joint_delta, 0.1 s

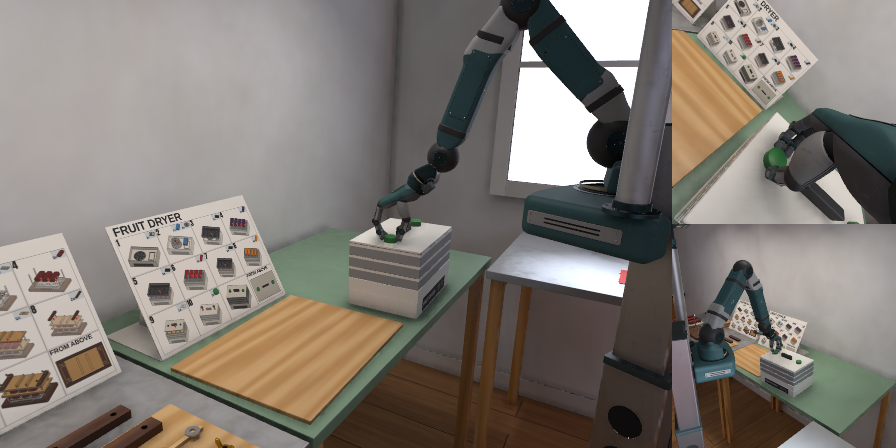R joints -29 32 130 -19 0, 463 244 199, 0 0 -100, 87 49 1, 25, tips 16 25 124, 24 66 125, 5 64 124. Torso joints 831. Base. Camera -431 1070 548, 78 -57 -26, -58 -81 2

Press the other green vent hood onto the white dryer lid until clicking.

R501495501504499485t504535486i498483494m500485494
